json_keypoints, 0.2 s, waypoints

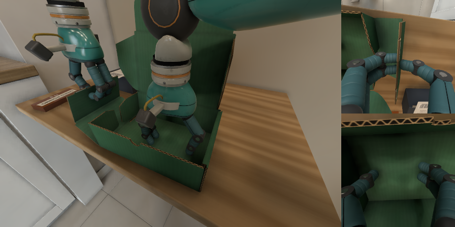R 393 61 19, 2 1 -100, 22 97 1, 73, tips 0 -46 145, 12 44 147, -12 44 147. L 441 262 88, 2 7 -100, 22 97 7, 0, tips 0 10 129, 12 -5 131, -12 -5 131. Base. Head 12 35. Camera 192 18 241, 80 17 -57, 21 -98 0
{"right": {"points": [390.6, 59.5, 139.0, 382.3, 15.3, 18.5, 403.0, 105.7, 19.6], "thumb": [0.0, -45.5, 145.4], "index": [11.5, 44.5, 146.6], "middle": [-11.5, 44.1, 146.8]}, "left": {"points": [439.1, 253.1, 208.2, 443.3, 271.3, 89.2, 438.9, 251.8, 87.8], "thumb": [0.0, 10.3, 129.0], "index": [11.5, -4.9, 130.6], "middle": [-11.5, -5.0, 130.8]}, "base": [0.0, 0.0, 0.000], "head": [0.208, 0.610]}

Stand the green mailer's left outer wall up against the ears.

{"right": {"points": [390.7, 59.7, 125.2, 381.1, 9.8, 5.4, 403.8, 107.7, 5.0], "thumb": [0.0, -47.0, 145.7], "index": [11.5, 58.4, 147.1], "middle": [-11.5, 42.1, 146.8]}, "left": {"points": [432.4, 213.5, 219.6, 439.1, 244.8, 103.5, 434.7, 225.6, 99.8], "thumb": [0.0, -2.3, 120.5], "index": [11.5, 6.8, 123.0], "middle": [-11.5, 6.7, 123.2]}, "base": [0.0, -0.1, 0.000]}
